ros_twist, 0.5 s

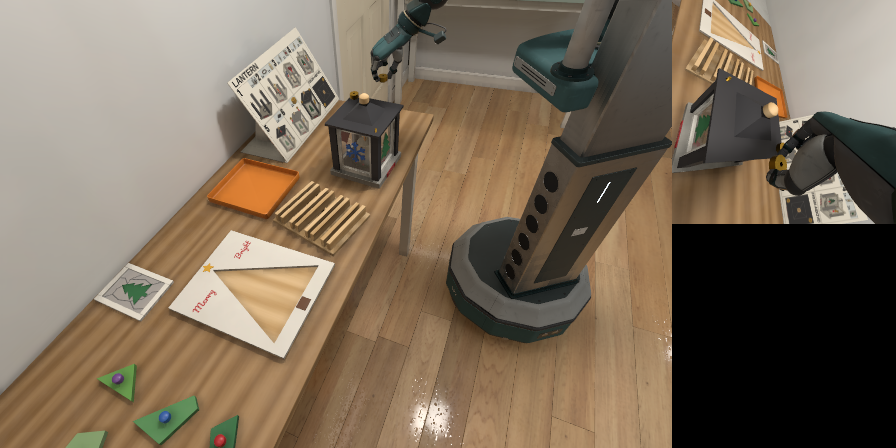R 199 548 1058, 27 3 -96, -9 100 0, 11, tips 15 28 124, 15 64 125, 6 45 63. Base. Camera -773 846 1567, 67 -7 -74, -21 -97 -9

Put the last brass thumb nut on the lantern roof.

twist: {linear: {x: -0.231, y: -0.032, z: -0.005}, angular: {x: 0.00, y: 0.00, z: 0.41}}
gripper: {position: 0.000}
thumb: {thumb_x: 0.000, thumb_y: 0.000, thumb_z: 0.000}
index: {index_x: 0.000, index_y: 0.000, index_z: 0.000}
middle: {middle_x: 0.000, middle_y: 0.000, middle_z: 0.000}
cmd_vel: {linear: {x: 0.000, y: 0.000}, angular: {z: 0.000}}
